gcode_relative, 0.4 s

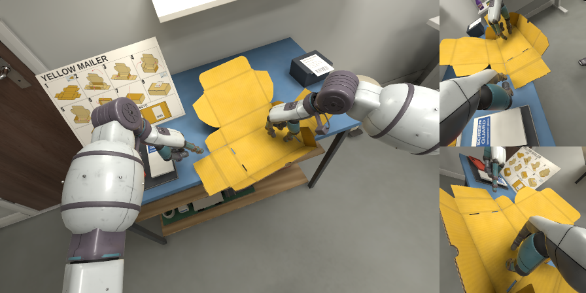R 744 -66 803, 0 0 -100, 75 66 0, 12, tips 21 35 153, 23 80 154, 9 54 93. L 773 317 831, -8 27 -96, -23 93 28, 0, tips 37 -102 108, 31 -164 133, 8 -54 93. Base. Camera 377 206 1426, 55 -8 -83, -33 -94 -12

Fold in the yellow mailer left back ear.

T1 G91 G1 X0.0 Y0.0 Z0.0 A0.0 B0.0 C0.0 S16.9
T1 M100 (thumb) 1.3 0.0 -0.8
T1 M100 (index) 0.0 1.1 -0.1
T2 G91 G1 X13.1 Y5.4 Z-4.2
